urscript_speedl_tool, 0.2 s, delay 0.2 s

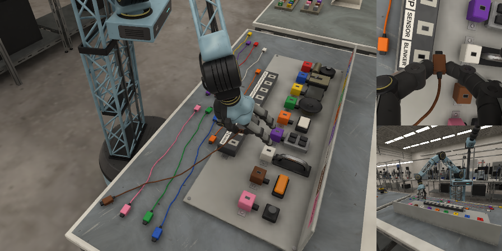R 170 645 655, 32 92 24, 90 -21 -37, 13, tips 0 -19 175, 30 94 176, 0 17 177, -30 94 177. Base. Camera 773, 0 69 72, 100 0 0

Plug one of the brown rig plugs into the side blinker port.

speedl(in_tool([-0.054, 0.071, -0.005, 0.21, -1.00, 0.06]), a=5)
rq_move(254)
set_thumb([0.000, 0.000, 0.000])
set_index([0.000, 0.000, 0.000])
set_middle([0.000, 0.000, 0.000])
set_ring([0.000, 0.000, 0.000])
set_base([0.000, 0.000, 0.00])
